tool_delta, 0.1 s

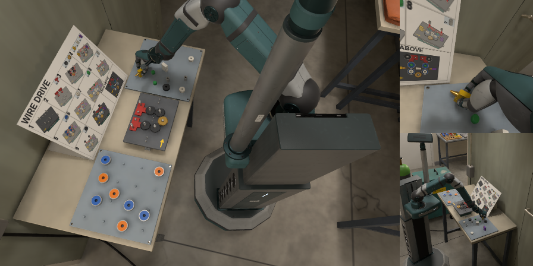R -220 935 701, -23 96 -17, -60 0 80, 3, tips 15 34 124, 16 61 125, 7 44 68. Base. Camera 1827, 4 92 39, 100 -5 0

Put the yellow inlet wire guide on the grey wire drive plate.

R500500500500500500505t500496500i500503500m500500501
